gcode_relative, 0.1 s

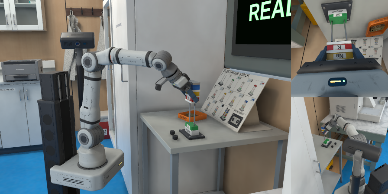R 595 19 180, 53 36 -77, -56 83 0, 72. Base. Camera 776 -1106 430, -33 92 -21, 94 34 -2

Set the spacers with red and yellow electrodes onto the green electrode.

G91 G1 X0.2 Y0.3 Z-2.5 A0.0 B0.0 C0.0 S61.8
